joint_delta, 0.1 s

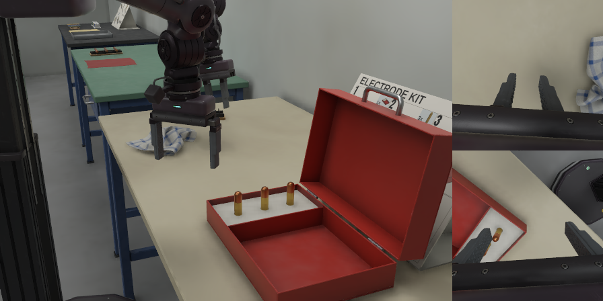R joints 45 79 -71 118 -71 -19 64, 336 -337 992, 0 0 -100, -87 50 0, 110. L joints 75 42 -106 104 -55 -17 -152, 440 117 967, 13 -17 -98, -87 46 -19, 34. Torso joints 917. Base. Camera 325 -1211 1333, 9 93 -35, 99 -11 -1

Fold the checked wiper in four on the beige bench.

R499501500501502500499500 L500499500501499499501500 B499504569
